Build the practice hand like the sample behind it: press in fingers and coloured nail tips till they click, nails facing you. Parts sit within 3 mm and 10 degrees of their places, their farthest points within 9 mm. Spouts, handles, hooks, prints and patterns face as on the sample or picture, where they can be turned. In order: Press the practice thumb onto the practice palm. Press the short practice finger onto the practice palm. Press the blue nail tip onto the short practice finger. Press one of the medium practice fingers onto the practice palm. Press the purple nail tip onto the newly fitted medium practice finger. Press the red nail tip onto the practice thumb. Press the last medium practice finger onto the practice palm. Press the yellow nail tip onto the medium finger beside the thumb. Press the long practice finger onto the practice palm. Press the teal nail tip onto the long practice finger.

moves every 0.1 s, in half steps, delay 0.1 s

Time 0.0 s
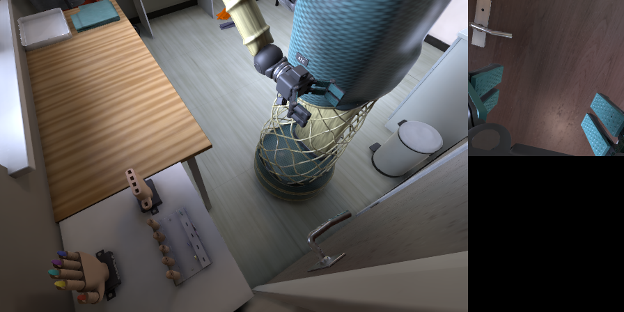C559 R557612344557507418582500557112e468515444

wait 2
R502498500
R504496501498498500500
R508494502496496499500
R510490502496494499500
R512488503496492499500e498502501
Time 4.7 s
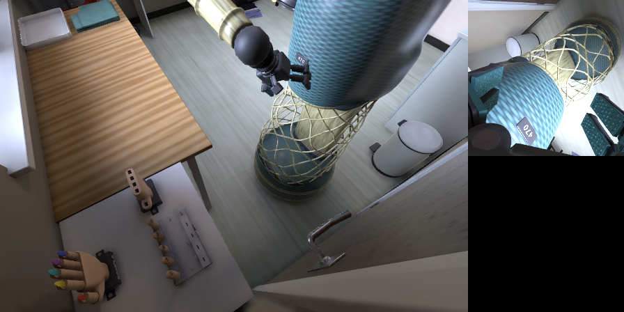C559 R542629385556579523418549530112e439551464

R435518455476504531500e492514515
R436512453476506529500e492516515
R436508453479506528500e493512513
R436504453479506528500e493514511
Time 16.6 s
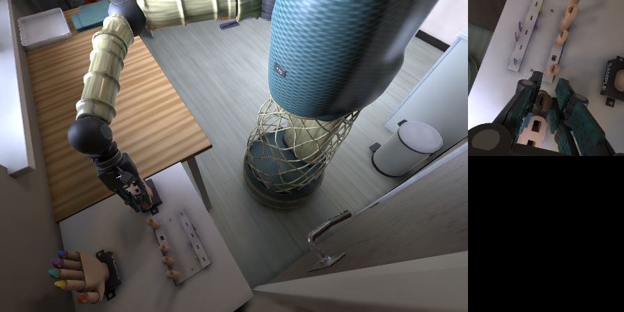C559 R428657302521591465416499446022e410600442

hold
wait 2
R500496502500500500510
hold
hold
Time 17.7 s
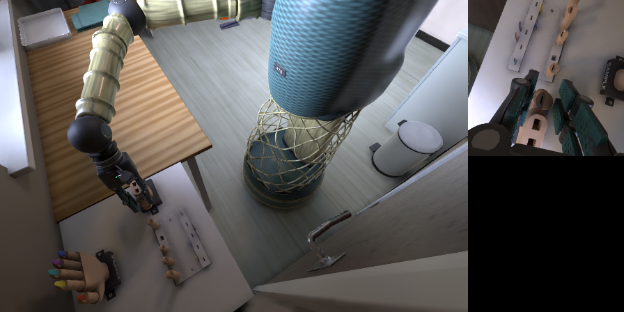C559 R428656302521591465416499446032e410600443

R503470495
R512470476e506486477
R524482453500502500500e512494453
R534502430500504500500e519502435
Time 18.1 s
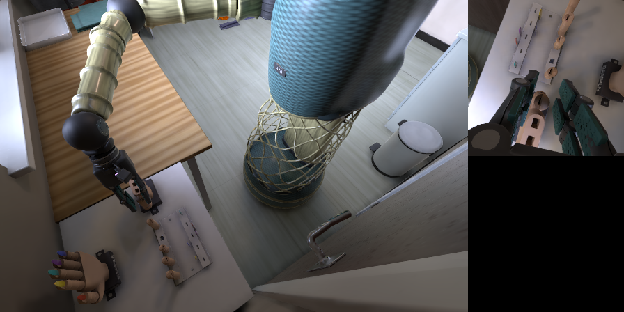C559 R429652300521591465416499446032e410597440

R540520417500504500497e524510422
R542534416498504500500e526522420
R541540420e529520425
R536550431498502500500e527526433
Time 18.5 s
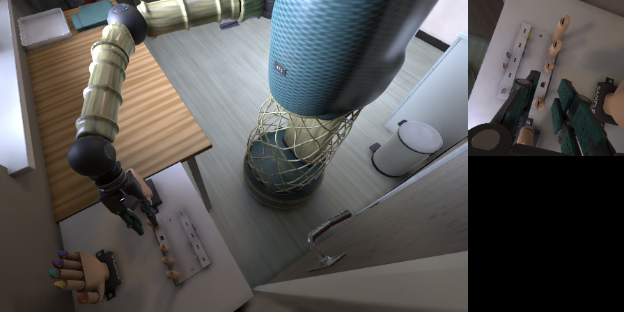C559 R437654283521591464415499448029e416599424

R529548441498504501500
R518542463e519524468
R508530485
R502518499
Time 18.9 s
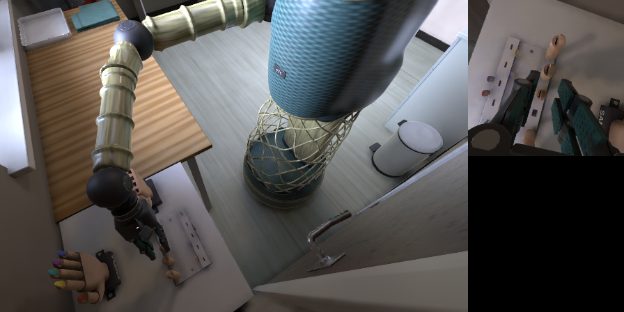C559 R444665271520591463414499449029e421604412

R500510502
hold
hold
R500498500
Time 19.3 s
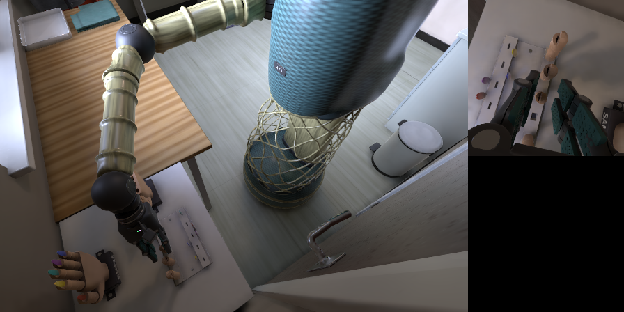C559 R444667271520591463414499450029e421605412

hold
R500504500500500498500
R502512500
R502520500
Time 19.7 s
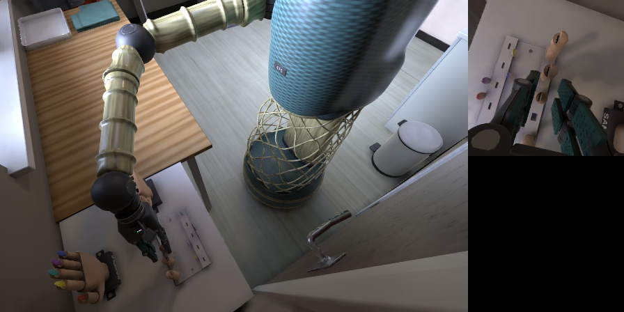C559 R444668271521591463414499450029e421606412

R500524500500502500500
R500522500
R500520500e500516498
R500514500e500516500
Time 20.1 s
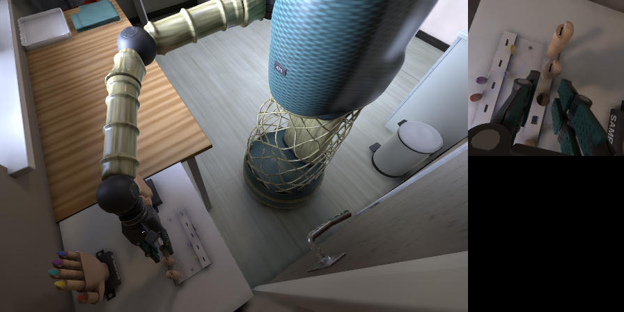C559 R444673271521591463413499450029e422607411

R500508500
hold
R502500500500500500471
hold
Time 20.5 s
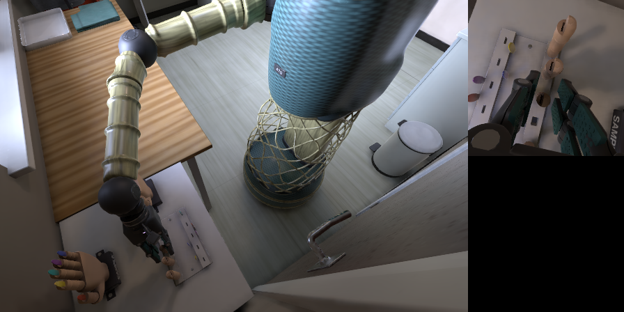C559 R444674271521591463413499450029e422609411

hold
hold
hold
hold
R500484500
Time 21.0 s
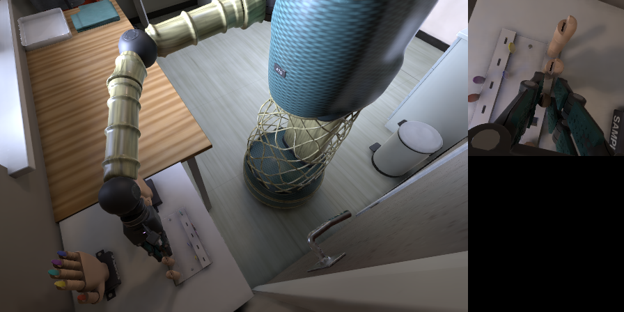C559 R444674271521591463413499450017e422609411

R501466502
R499448520e488476522
R495438542500498500500
R492432562
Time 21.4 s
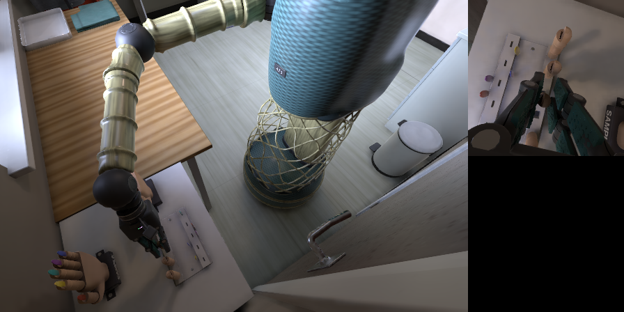C559 R444666274520591463413499450017e420606414

R492434572e469466573
R491432576500498500500
R486436579
R478440579500498498500e477470581
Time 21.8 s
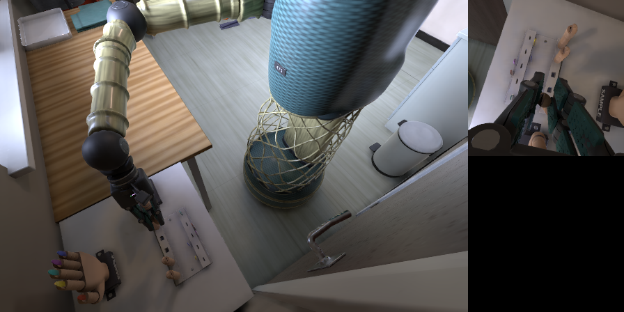C559 R441651290520590462414498450017e414597429

R469444581e480484579
R459454580e482488578
R449460578500496500500e486484581
R438474575e489494578
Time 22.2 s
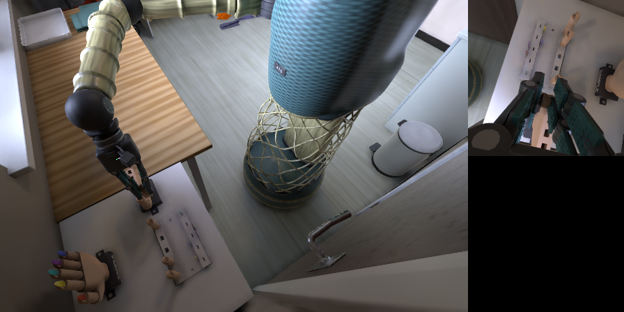C559 R433640307521590462414498449017e409592446

R430484571e492500572
R428490564500498500500e494500564
R437496554e495510550
R459510533
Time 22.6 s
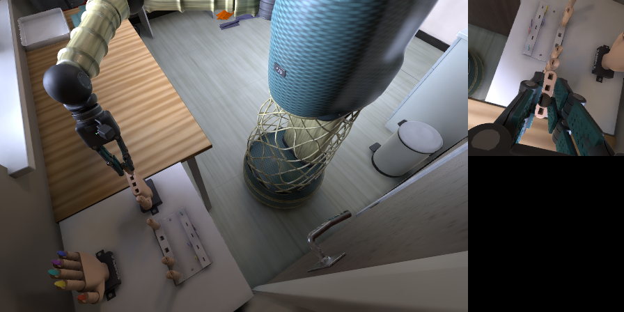C559 R418636322521590462415498447017e407591463

R482526514
R495520503
hold
hold
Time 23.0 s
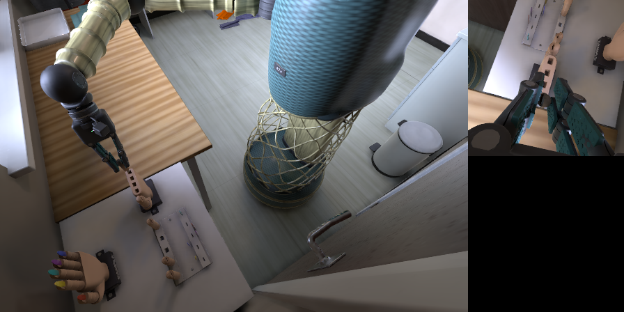C559 R414640325521590462415498447017e407594467

hold
hold
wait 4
R502506499
R503514497502500500500
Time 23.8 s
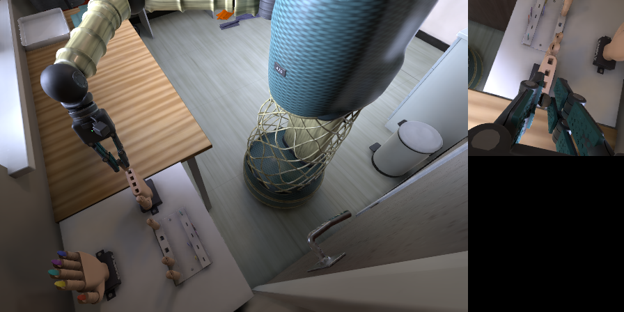C559 R414640325521590462415498447017e407594467

R500520498
R500520500
R500520500
R502520500e500514502
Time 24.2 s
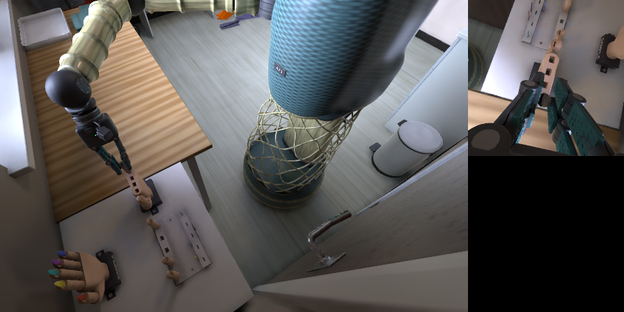C559 R414644325521590463415498447017e407595467

R502520499e500518502
R502524499
R500530498
R503534497
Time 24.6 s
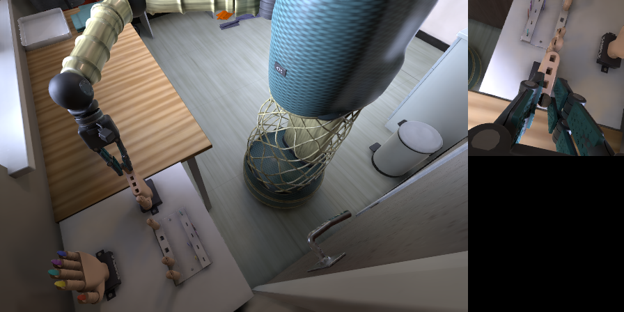C559 R414645325521590462415498447017e406596467

R503536497
hold
hold
R502520499
R502506499
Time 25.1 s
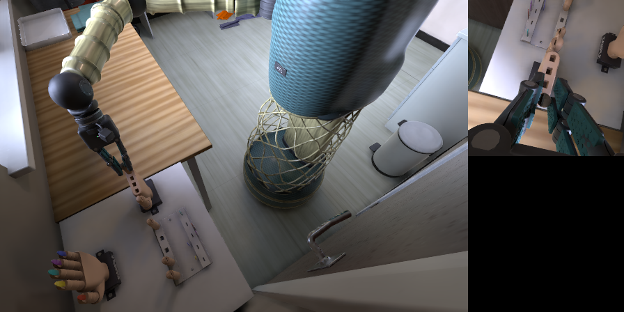C559 R414645325521590462415498447017e406596467

R502498499
R502496499
R502494499
hold
hold
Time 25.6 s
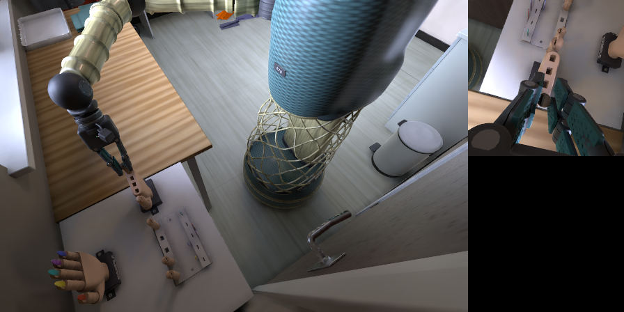C559 R414645325521590463415498447017e407595467

R502494499500500500510
hold
hold
hold
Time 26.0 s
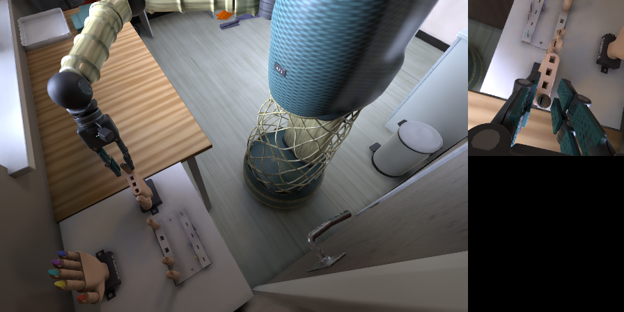C559 R415645325521590463415498447027e407595467

hold
hold
hold
R500486500e500500500
R502470499e500492498
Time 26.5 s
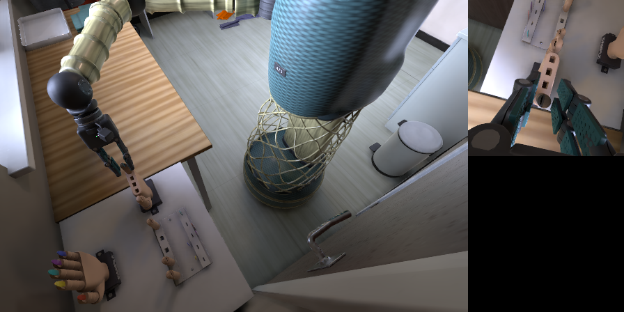C559 R414645325521590463415498447027e407595467

R514460485e502484486
R529464468500498500497e502486468
R546492450498496500500
R557520436499494498495
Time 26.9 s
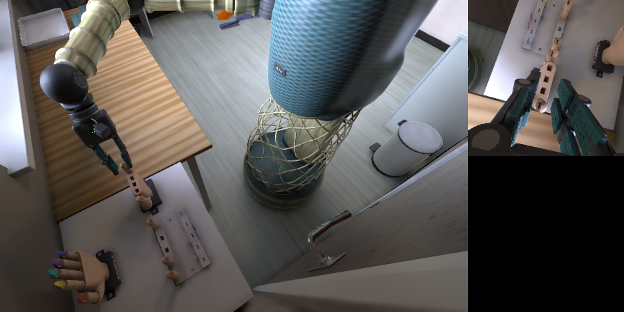C559 R417637322521590463415498447027e407593463

R562534433499494498500e507518432
R563534431497496497500e508524434
R562536433497496497500e511520433
R560538435496496499497e513520433
